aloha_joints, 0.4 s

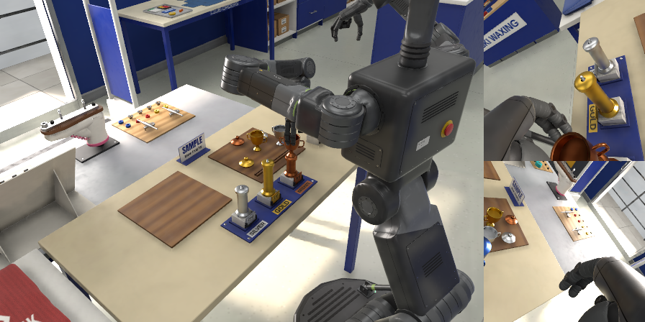R joints 74 57 -38 75 90 -92 -31, 520 -398 376, 1 0 -100, 71 71 0, 69, tips 15 5 124, 23 89 126, 7 88 126, -10 40 66, -21 39 60. L joints 95 10 -107 95 114 -105 -146, 336 61 197, 0 0 -100, 65 -76 0, 52, tips 16 -13 124, 24 -80 125, 6 -80 125, -10 -43 56, -22 -42 50. Torso joints 391. Base. Camera -518 864 926, 67 -47 -58, -60 -80 -6
[1.666, 0.172, -1.866, 1.650, 1.993, -1.830, -2.556, 0.55, 0.016, -0.013, 0.124, 0.024, -0.080, 0.125, 0.006, -0.080, 0.125, -0.010, -0.043, 0.056, -0.022, -0.042, 0.050, 1.288, 0.999, -0.671, 1.303, 1.572, -1.602, -0.548, 0.72, 0.015, 0.005, 0.124, 0.023, 0.089, 0.126, 0.007, 0.088, 0.126, -0.010, 0.040, 0.066, -0.021, 0.039, 0.060, 0.391, 0.000, 0.000, 0.000]

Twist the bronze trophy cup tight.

[1.653, 0.358, -1.837, 1.613, 2.243, -1.569, -1.979, 0.68, 0.015, -0.007, 0.124, 0.024, -0.087, 0.125, 0.006, -0.087, 0.125, -0.010, -0.040, 0.062, -0.022, -0.040, 0.055, 1.279, 1.002, -0.670, 1.308, 1.573, -1.596, -0.549, 0.72, 0.015, 0.004, 0.124, 0.024, 0.089, 0.126, 0.007, 0.088, 0.125, -0.010, 0.040, 0.066, -0.021, 0.039, 0.060, 0.393, 0.000, 0.000, 0.000]
